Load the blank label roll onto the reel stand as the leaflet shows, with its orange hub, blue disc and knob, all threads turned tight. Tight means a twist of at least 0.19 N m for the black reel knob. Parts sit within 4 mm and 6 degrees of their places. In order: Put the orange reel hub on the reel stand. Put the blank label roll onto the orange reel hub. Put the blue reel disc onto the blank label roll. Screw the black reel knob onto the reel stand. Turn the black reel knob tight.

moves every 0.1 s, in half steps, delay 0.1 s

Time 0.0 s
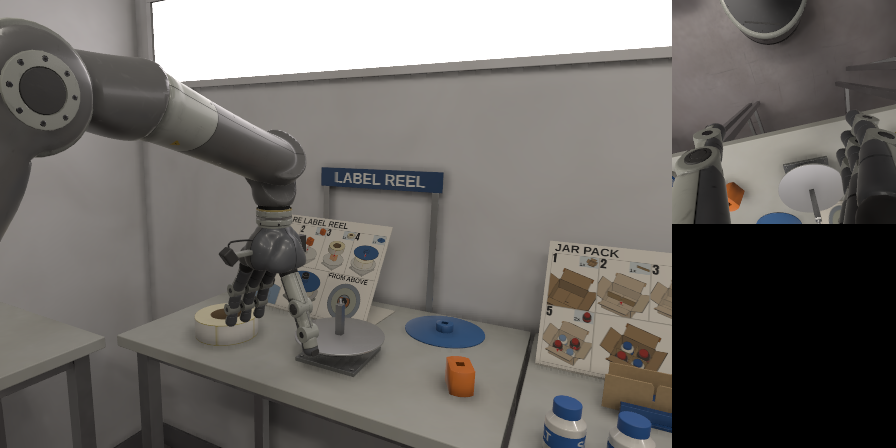C510 R476577430500600500429500570152t500408676i530590678m500590678r470590678e435491342

hold
R500498500
R500490500e500490500
R500480500e500478500
R500470500e500470500
R500464500e500464500
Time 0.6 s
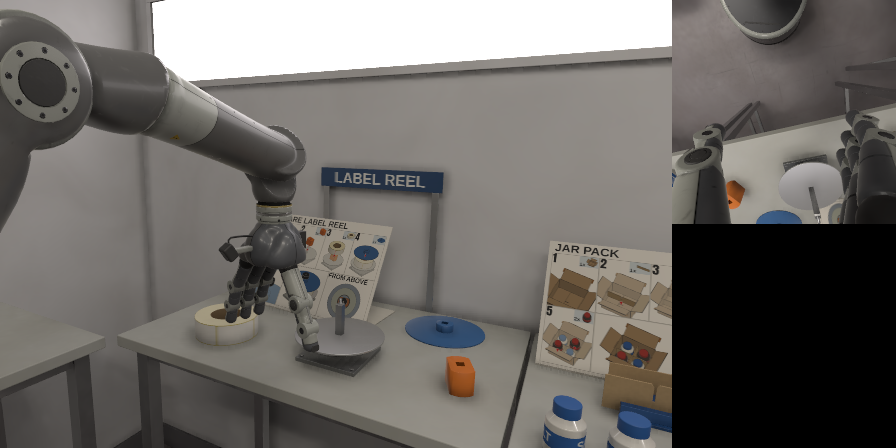C510 R476574430500600500429500570152t500408676i530590678m500590678r470590678e435488342

R500456500e500460500
R500448500e499458499
R501452499e499458499
R500456500e500458500
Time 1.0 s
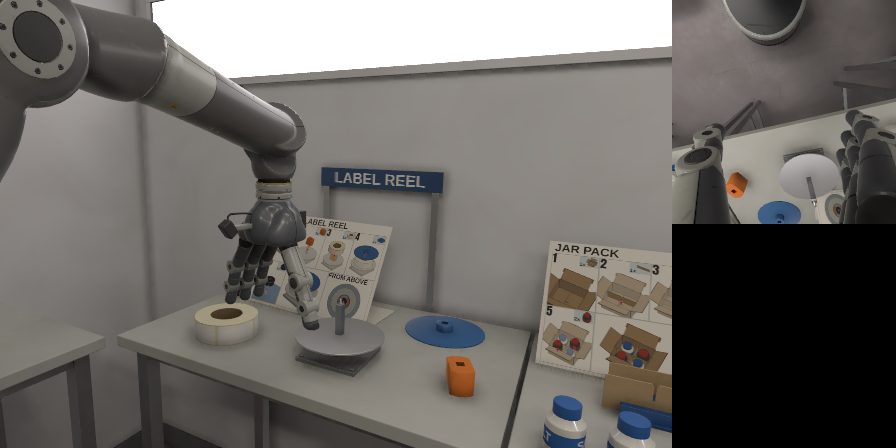C510 R476565430500600500429500570152t500408676i530590678m500590678r470590678e435480342

R500460500e500458500
R500460500e500458500
R499458499e500458500
R500456500e500458500
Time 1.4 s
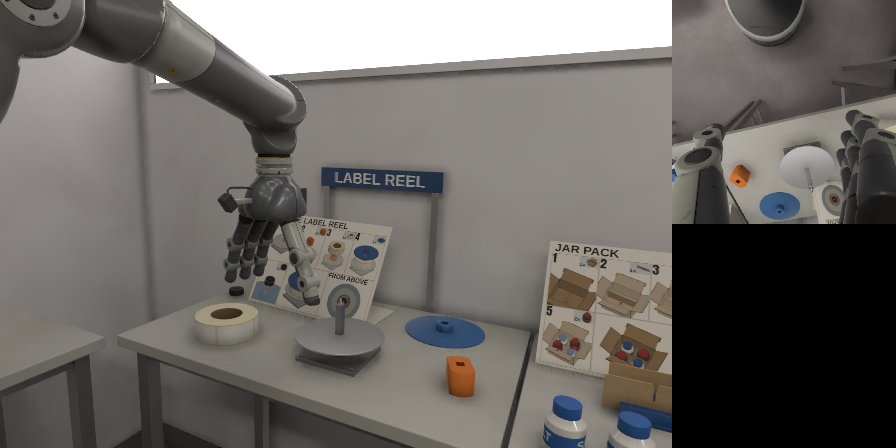C510 R476555430500600500429500570152t500408676i530590678m500590678r470590678e435470342

R500456500e500458500
R500460500e500458500
R500460500e500458500
R500458500e500458500
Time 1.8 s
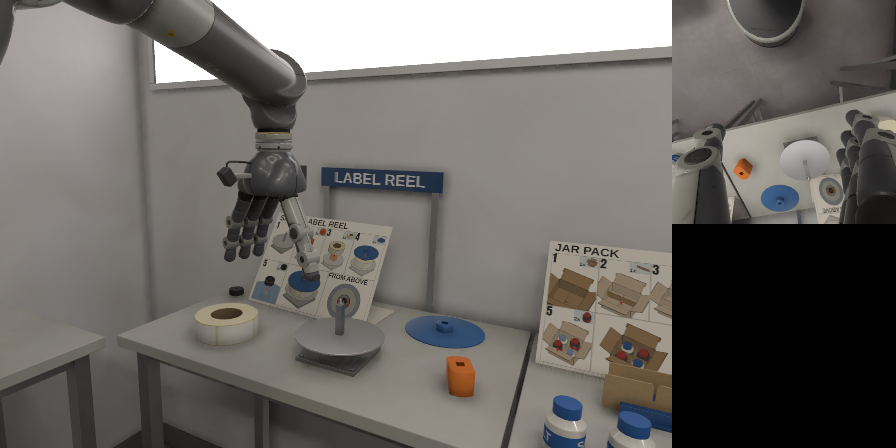C510 R476546430500600500429500570152t500408676i530590678m500590678r470590678e435461342

R500458500e500458500
R500458500e500458500
R500460500e500458500
R501458499e500458500
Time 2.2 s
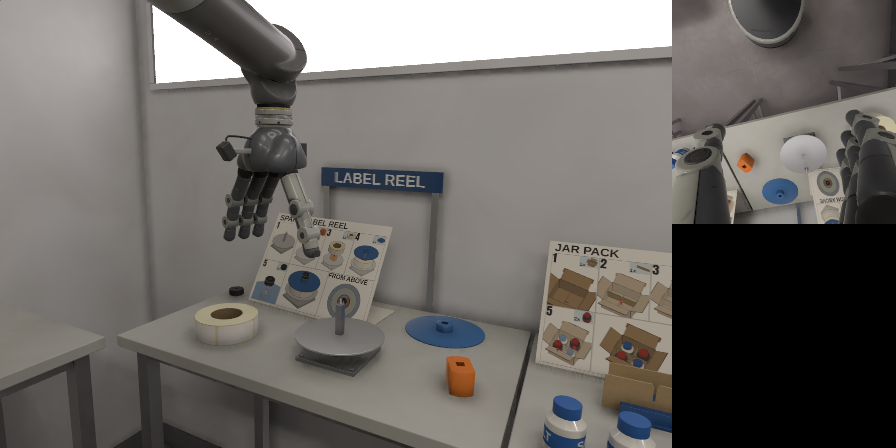C510 R476536430500600500429500570152t500408676i530590678m500590678r470590678e435452342

R500458497e500458500
R499458499e500458500
R500460500e500460500
R500460500e500460500
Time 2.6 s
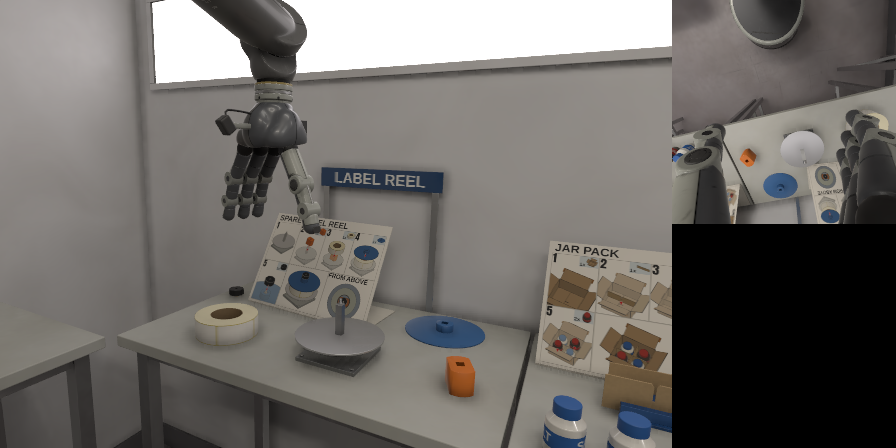C510 R476527430500600500429500570152t500408676i530590678m500590678r470590678e435442342

R500462500e500460500
R500468500e501460501
R500476500e501466501
R500486500e501480501
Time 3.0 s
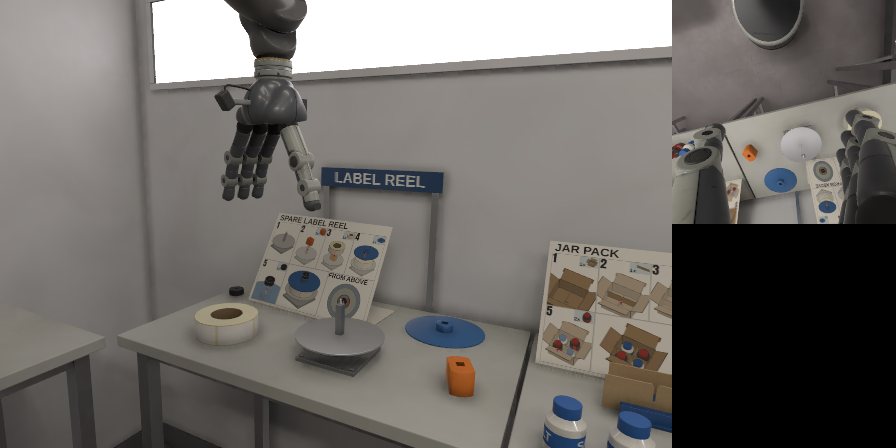C510 R476519430500600500429500570152t500408676i530590678m500590678r470590678e435433342

hold
hold
hold
hold
hold
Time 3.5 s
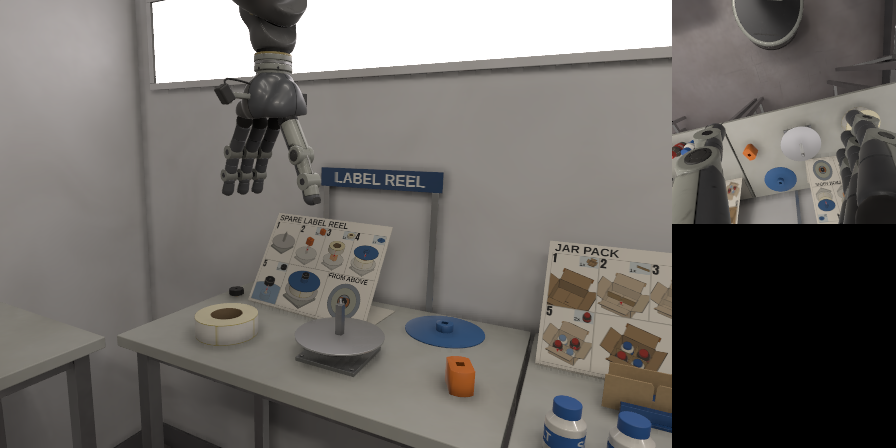C510 R476517430500600500429500570152t500408676i530590678m500590678r470590678e435431342

B500500502
B500500510
B500500523
B500500537
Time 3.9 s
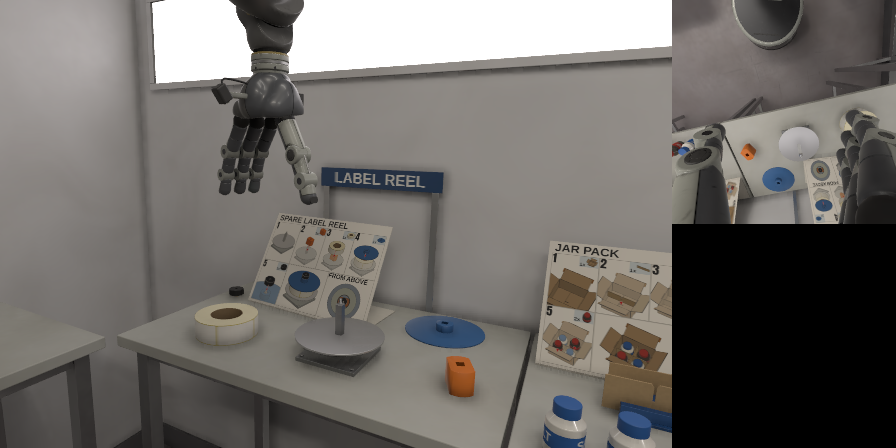C510 R474517431500600500427500569152t500408676i530590678m500590678r470590678e434431342

R496498501 B500500550
B500500560
R497500500 B500500567
B500500570
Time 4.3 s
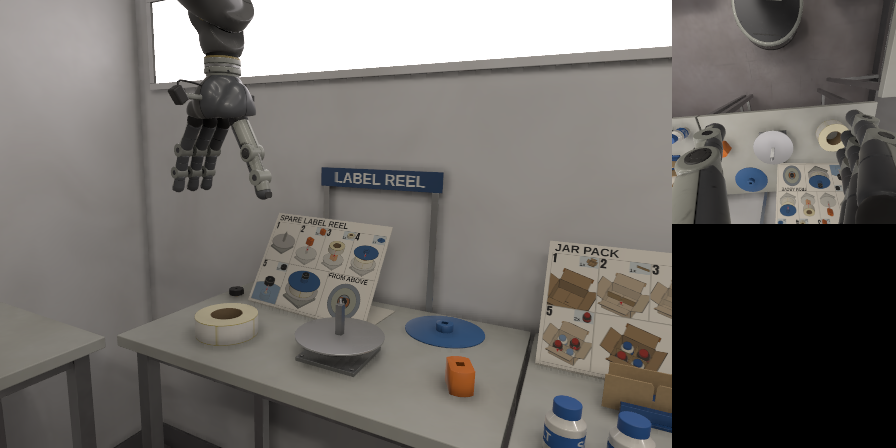C510 R450517442500600500417500556152t500408676i530590678m500590678r470590678e427431347

B500500571
R500498500 B500500569
B500500563
B500500555
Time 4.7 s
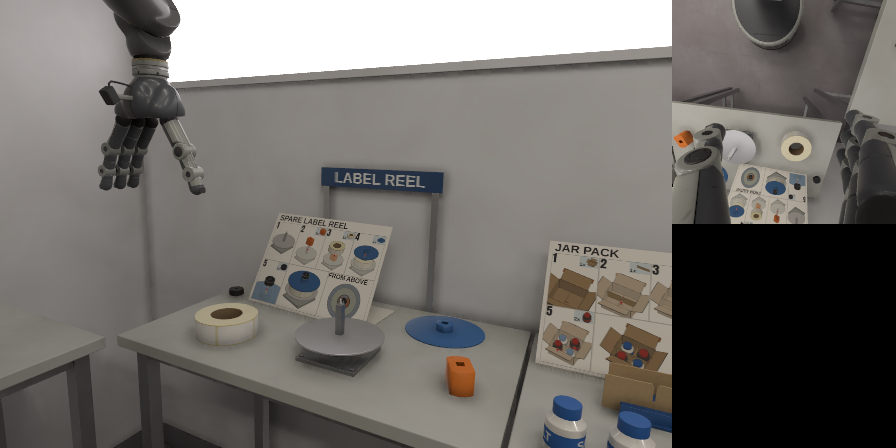C510 R416517449500600500407500537152t500408676i530590678m500590678r470590678e414431351

B500500543
R503500500 B500500530
B500500516
R506500500 B502500505
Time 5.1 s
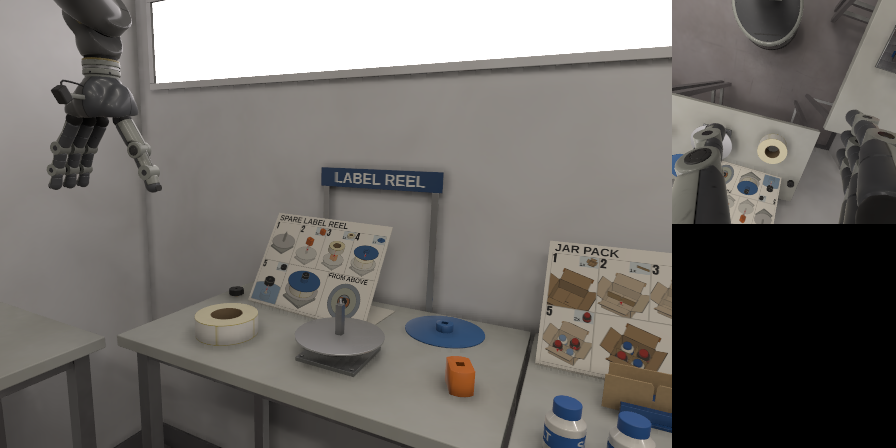C510 R398517450500600500403500526152t500408676i530590678m500590678r470590678e406431353

B508500500
B517500499
B526500499
B535500500
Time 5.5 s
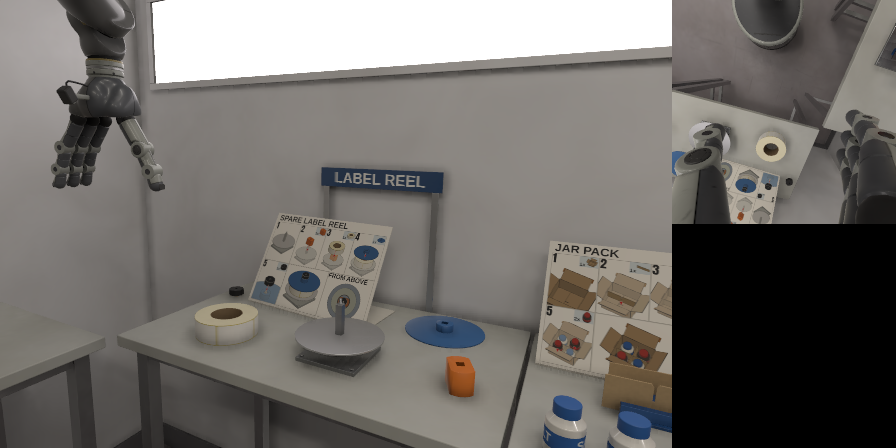C510 R399517454500600500403500525152t500408676i530590678m500590678r470590678e407431356

B542500500
B549500500
B555500500
B560500501
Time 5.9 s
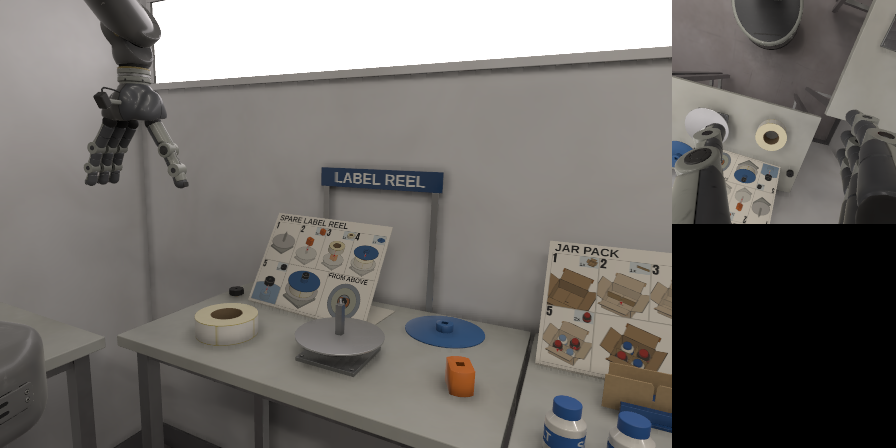C510 R404517474500600500403500526152t500408676i530590678m500590678r470590678e411431374

B564500501
B566500500
B568500500
B569500500
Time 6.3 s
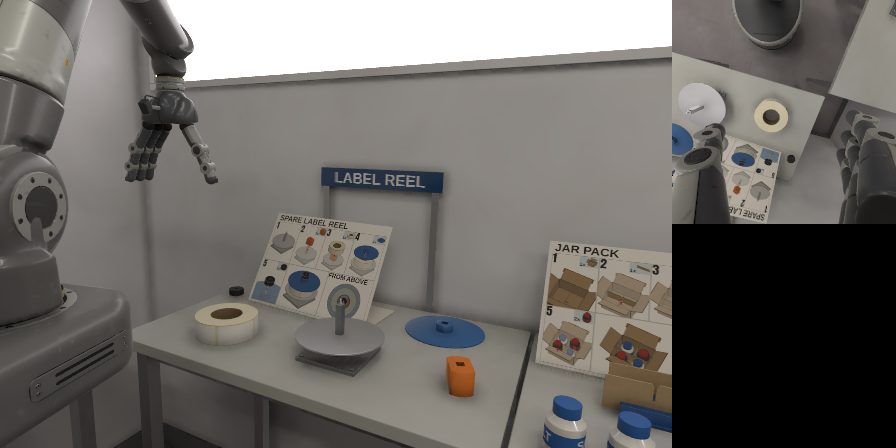C510 R411517502500600500403500525152t500408676i530590678m500590678r470590678e418431401

B568500501
B566500501
B562500500
B558500500
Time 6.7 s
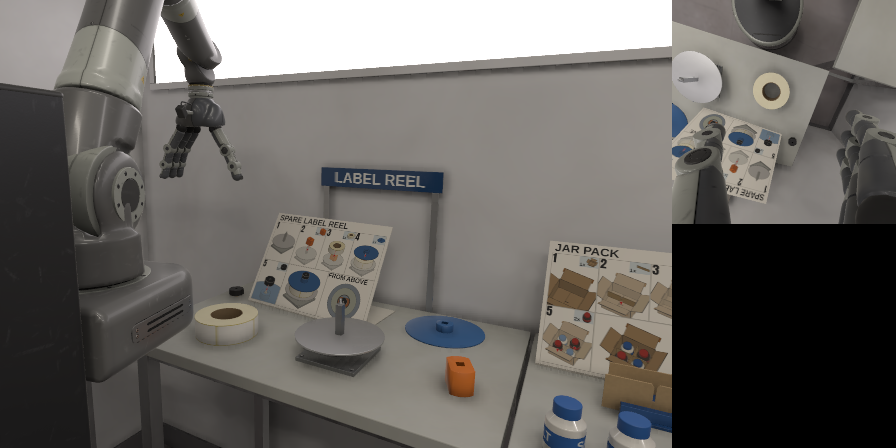C510 R418517531500600500403500525152t500408676i530590678m500590678r470590678e426431430

B552500500
B546500500
B539500500
B531500501
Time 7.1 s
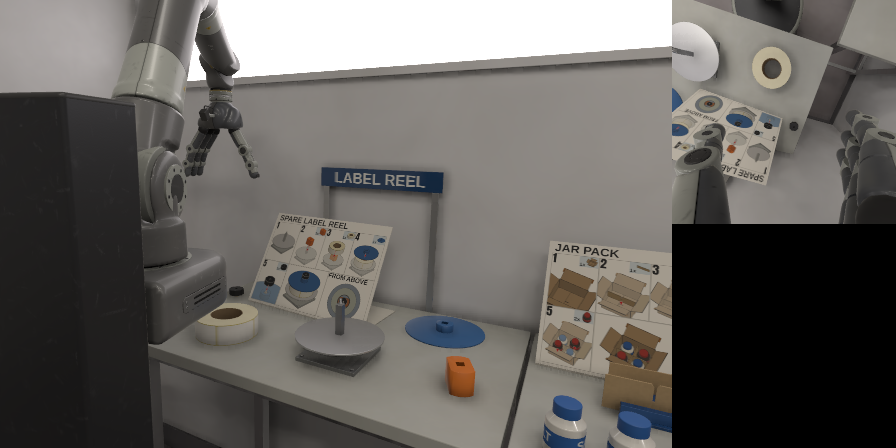C510 R424517552500600500403500525152t500408676i530590678m500590678r470590678e432431453

B522500500
B513500500
hold
hold
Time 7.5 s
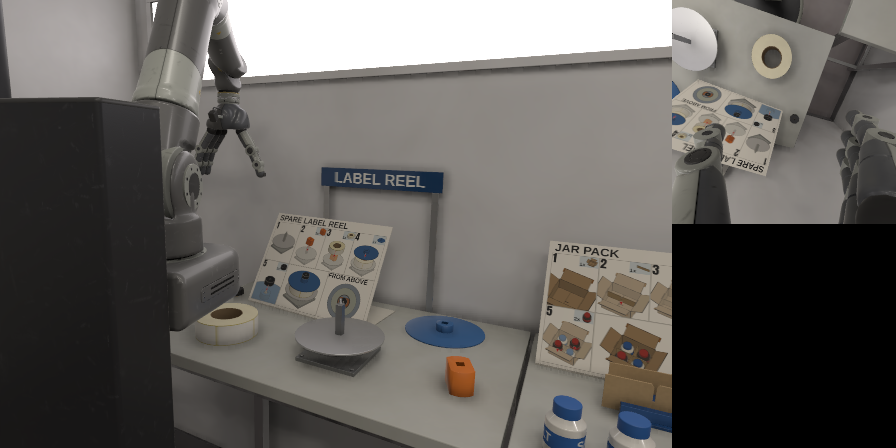C510 R426517561500600500403500525152t500408676i530590678m500590678r470590678e434431463

hold
hold
hold
hold
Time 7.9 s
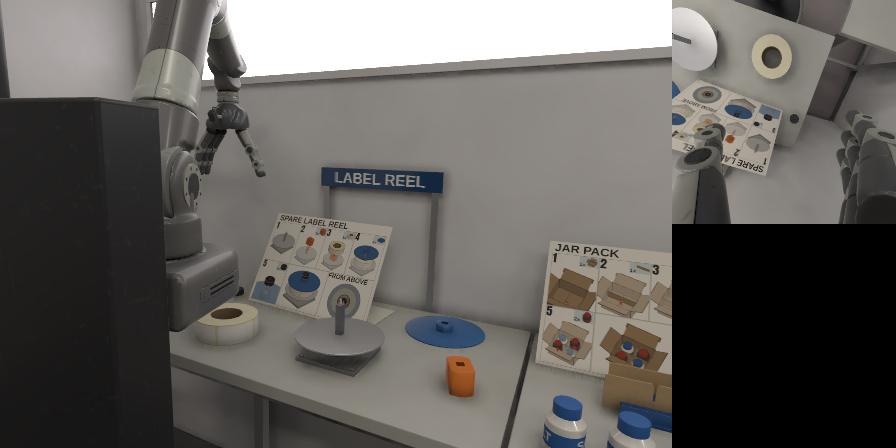C510 R426517560500600500403500525152t500408676i530590678m500590678r470590678e434431463

hold
hold
R504500499500502500500t500501500i500499500m500499500r500499500
R520502486500516500500t500509500i500491500m500491500r500491500
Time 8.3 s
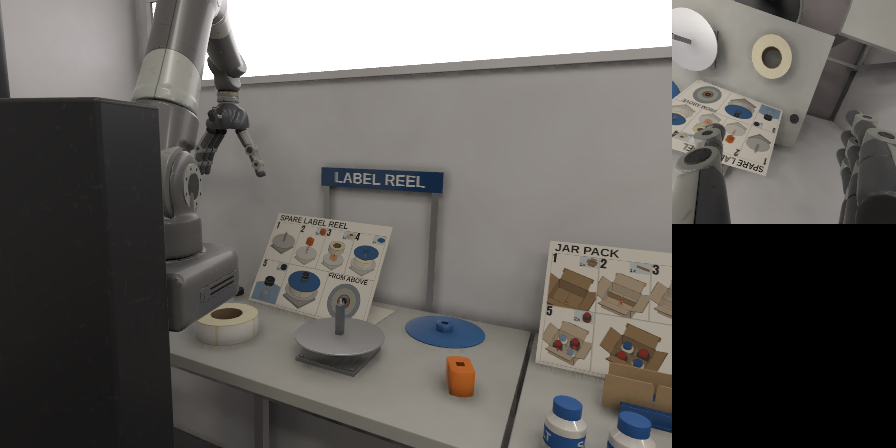C510 R426517560500600500403500525152t500408676i530590678m500590678r470590678e434431463

R541506471500530500500t500512500i500488500m500488500r500488500
R565520452500544500500t500511499i500489499m500489499r500489499
R584538443500552500500t500508499i500490499m500490499r500490499
R592548437500554500500t500507500i500489500m500489500r500489500
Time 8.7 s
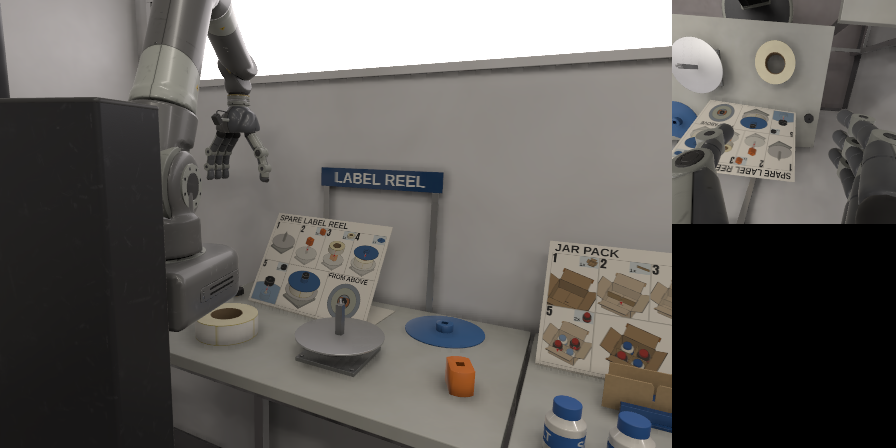C510 R437520552500600500413500550133t500420676i530577678m500577678r470577678e436428458

R594550436500554500500t500506500i500488500m500488500r500488500
R592550434500554500500t500507500i500488500m500488500r500488500
R592550434500554500500t500507499i500488500m500488500r500488500
R594552436500554500500t500508499i500488500m500488500r500488500
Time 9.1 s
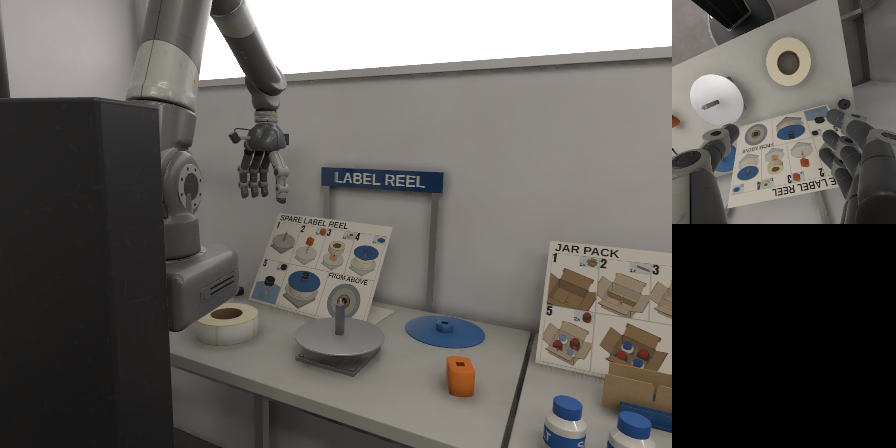C510 R458532538500600500442500581111t500428676i530562678m500562678r470562678e439425449

R594552436500552500500t500509499i500488500m500488500r500488500
R591550436499552499500t500510500i500488500m500488500r500488500
R591550436499554499500t500511500i500495500m500495500r500495500
R591552436500554500500t500511500i500495500m500495500r500495500
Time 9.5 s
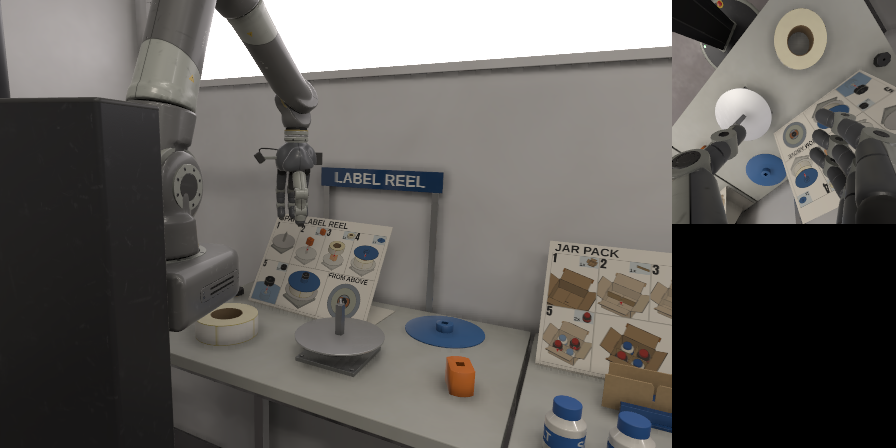C510 R478543523500600500480500598087t500438676i530548678m500548678r470548678e442424446

R594552436500554500500t500511500i500496500m500496500r500496500
R594552436499552499500t500510500
R592552434499552499500t500503500
R591550436501554499500t500509499i500494499m500494499r500494499
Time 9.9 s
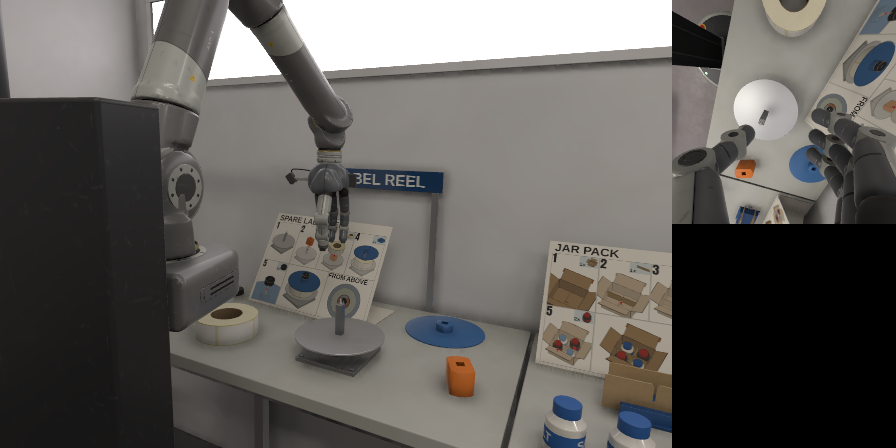C510 R499555509499600500521500598071t500449676i530544678m500544678r470544678e448426448

R594550436501554499500t500501500i500499500m500499500r500499500
R594552436499552499500t500509500i500496500m500496500r500496500
R594552436499554499500t500501501i500502501m500502501r500502501
R591550436501554499500t500501500i500502500m500502500r500502500
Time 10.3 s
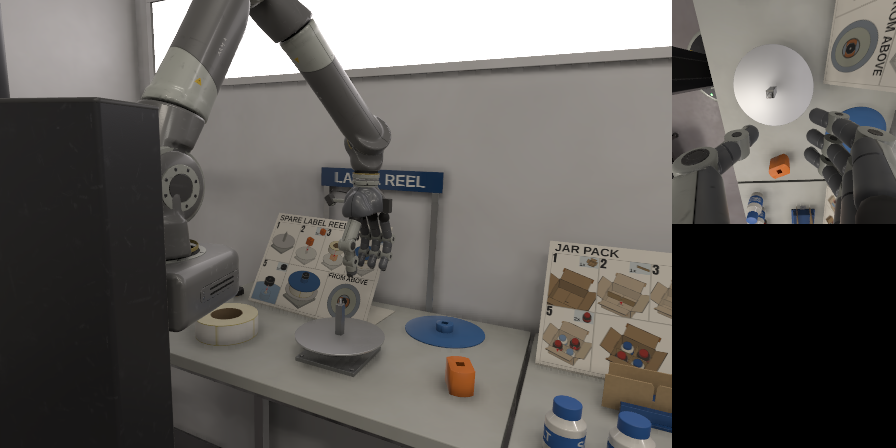C510 R519567494499600499559501581062t500455676i530541678m500541678r470541678e458430453

R591550436501552499500
R594550436500552497500t500499500
R594552436500554497500
R591552436501554499500
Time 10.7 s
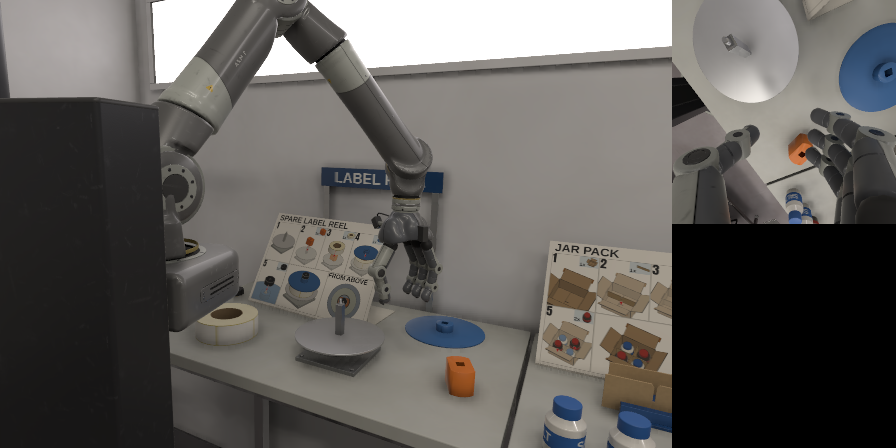C510 R540578479499600500587501549065t500455676i530543678m500543678r470543678e472438459

R591552436501554499500
R588554438500552497500
R580552444500550497500
R558544459501540499500
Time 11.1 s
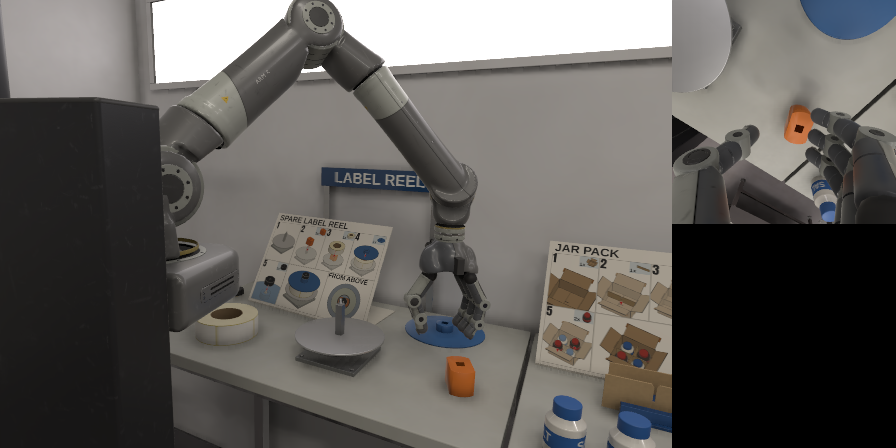C510 R560590465499600500599501510065t500454676i530543678m500543678r470543678e488450461

R537536475501528499500
R517520489500514497500
hold
hold
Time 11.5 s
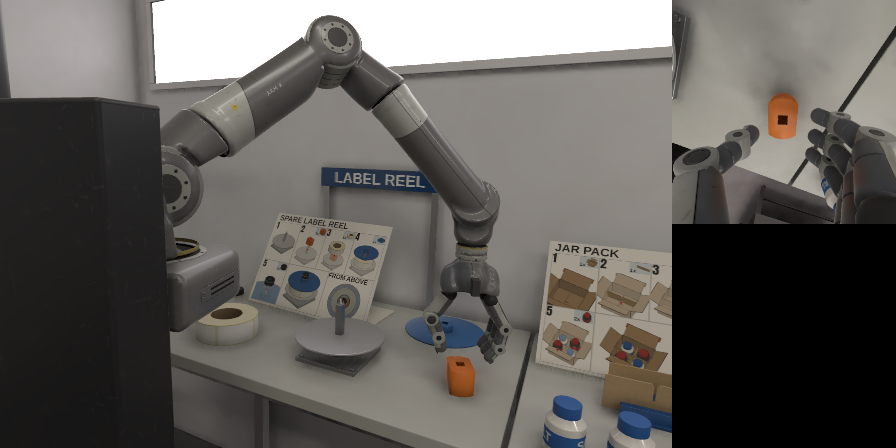C510 R567597460499600500600501492065t500454676i530543678m500543678r470543678e497459462

hold
R497518508t500501500
R494536514t500504500i500498500m500498500r500498500
R496548510t500501500i500500501m500500501r500500501e514530517
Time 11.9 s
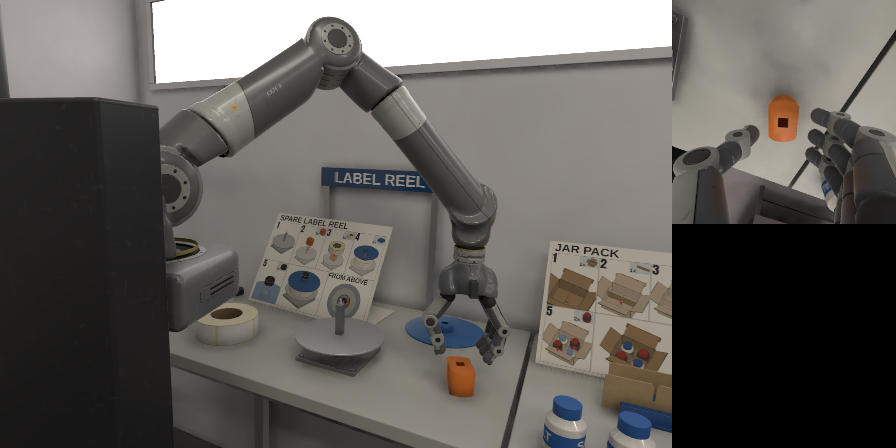C510 R566600461500600500600500492065t500455676i530543678m500543678r470543678e497459462

R497552503t500504499i500498500m500498500r500498500
R500544500t500502500i500497500m500497500r500497500
R500532500t500504500
R499516499i500497500m500497500r500497500
